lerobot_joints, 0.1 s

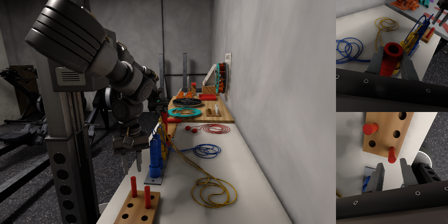R joints 88 60 -124 133 -63 -24 -137, 316 -368 128, 0 0 -100, -91 -42 0, 33. L joints 45 49 -97 127 9 -21 -135, 392 52 190, 40 -84 -36, -90 -43 1, 32. Torso joints 835. Base. Camera 473 -924 474, -6 96 -26, 100 5 -2
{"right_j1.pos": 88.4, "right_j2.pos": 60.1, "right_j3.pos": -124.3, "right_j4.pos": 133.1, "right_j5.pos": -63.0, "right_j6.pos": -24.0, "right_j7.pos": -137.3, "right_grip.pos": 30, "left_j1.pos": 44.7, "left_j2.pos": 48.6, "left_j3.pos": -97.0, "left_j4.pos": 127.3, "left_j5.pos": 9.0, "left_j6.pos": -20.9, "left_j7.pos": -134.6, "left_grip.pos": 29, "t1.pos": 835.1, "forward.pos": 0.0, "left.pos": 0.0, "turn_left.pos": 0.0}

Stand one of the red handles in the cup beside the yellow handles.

{"right_j1.pos": 88.4, "right_j2.pos": 60.2, "right_j3.pos": -124.3, "right_j4.pos": 133.1, "right_j5.pos": -63.0, "right_j6.pos": -23.9, "right_j7.pos": -137.5, "right_grip.pos": 30, "left_j1.pos": 44.0, "left_j2.pos": 48.1, "left_j3.pos": -96.9, "left_j4.pos": 125.9, "left_j5.pos": 9.8, "left_j6.pos": -18.7, "left_j7.pos": -136.1, "left_grip.pos": 24, "t1.pos": 835.1, "forward.pos": 0.0, "left.pos": 0.0, "turn_left.pos": 0.0}
